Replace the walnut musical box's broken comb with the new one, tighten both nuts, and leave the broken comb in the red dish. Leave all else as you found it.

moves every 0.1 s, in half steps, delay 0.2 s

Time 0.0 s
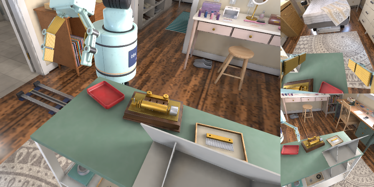C541 R444576375488579440416524548176e463402476

hold
B497500500
B489500500
B477501500
B466501500
B456500500
B449501500
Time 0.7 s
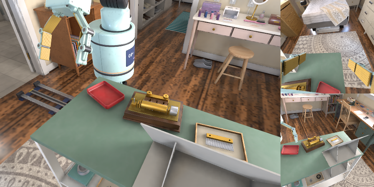C541 R437576379488579440416524548176e455402479

B443502500
B439501501
B438501501
B439501500
B441501500
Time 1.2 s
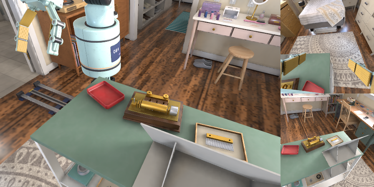C541 R409576392488579440416524548176e427402493

B446502500
B453501500
B462500500
B472501500
B483501500
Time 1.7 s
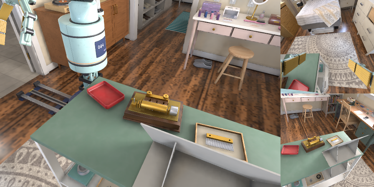C541 R384576404489579440416524548176e402402504

hold
hold
hold
hold
hold
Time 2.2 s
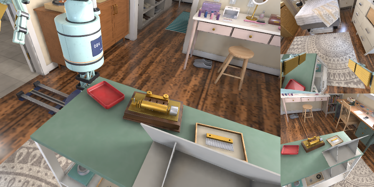C541 R380576406489579440416524548176e399402506

hold
hold
R516502498501510490460
R536502498500522478460
R555504496501534468460
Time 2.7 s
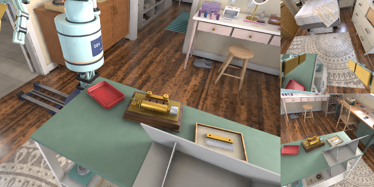C541 R381576406489580441418526550174e399402506

R565506497502540460460
R571506494502544458460
R573506494505546456460
R575506494505546456460
R573506494506544458460
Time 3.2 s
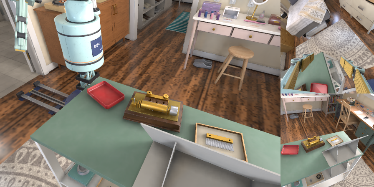C541 R398578405495584445457547577104e405402505

R575504494506546460460
R577504494508548461460
R579506494508548461471
R577506494510548463500
R577504494510546467500
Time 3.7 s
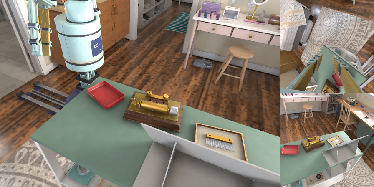C541 R417579403502587451514548587033e411403503

R577502496509544469500
R573500496509540473500
R567498495511536475500
R563496495511536477500
R567496495511542477500
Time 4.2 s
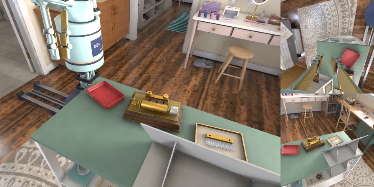C541 R433582402507590457559531575032e417405499

R573496494512546477500
R577500492515552475500
R583500493515560473500
R589506495517564472500
R589508495517566470500
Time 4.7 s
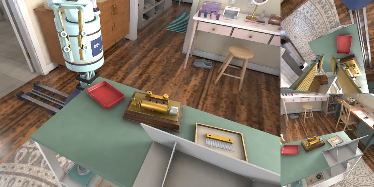C541 R449582400509592463588510547032e424406497

R581508495515560473500
R573506498515556475500
R573508498514556477500
R573508494514556477500
R573506496514558479500
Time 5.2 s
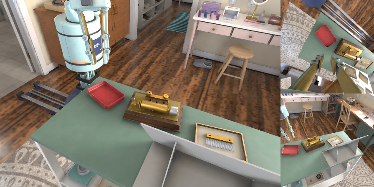C541 R471584399510595471599486490032e434410491

R573506496514558479500
R573506496514558481500
R571506494514560483500
R573508494514560483500
R571508495512560483500
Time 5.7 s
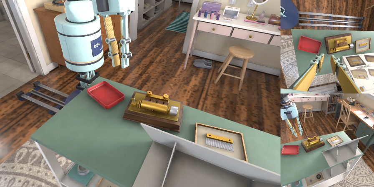C541 R490585398510597478574478437032e445415486

R565506497512560485500
R559506496511560487500
R549508495513562487500
R536512498513564489500
R534524498513562491500
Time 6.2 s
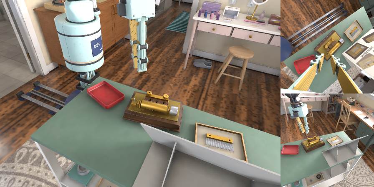C541 R507587396510598483524482405032e455420481

R541542496515560496500
R535560496516562498500
R520568500516566502500
R506562501514566501500
R502556500512558503500
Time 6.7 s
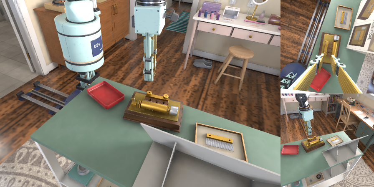C541 R515599396504600493464495407032e465431471

R498542500508546503500
R500528500504530502500
R500514502502516500500
R500506500
R500500500500500500500
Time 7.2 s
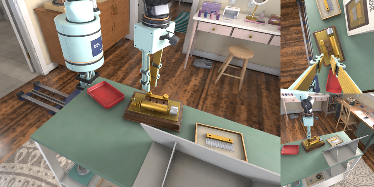C541 R516609396500600500432500427032e470439464

hold
hold
hold
R502516502
R502530504
